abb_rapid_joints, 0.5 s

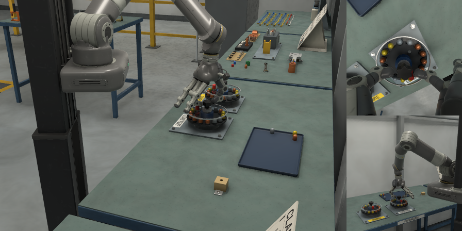R joints -66 57 -66 125 53 64 85, 471 76 96, -3 -2 -100, -84 -54 4, 47, tips 0 -36 158, 30 121 160, 0 34 160, -30 123 159. Torso joints 873. Base. Camera 316 -1314 666, 1 91 -41, 100 -2 0
MoveAbsJ [-66.0,57.3,-66.3,125.4,52.5,63.9,85.0], vmax, fine, tool0;
g_MoveTo 47.1;
Set_thumb [0.0,-36.3,157.5];
Set_index [30.3,121.0,159.8];
Set_middle [0.0,34.1,159.9];
Set_ring [-30.3,122.6,158.9];
Set_torso [873.0];
Set_base [0.0,0.0,0.0];

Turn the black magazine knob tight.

MoveAbsJ [-72.1,49.4,-76.7,124.6,37.7,70.6,90.0], vmax, fine, tool0;
g_MoveTo 47.7;
Set_thumb [0.0,-36.7,157.7];
Set_index [30.3,124.4,156.8];
Set_middle [0.0,34.5,159.3];
Set_ring [-30.3,125.9,155.7];
Set_base [0.0,0.1,0.0];
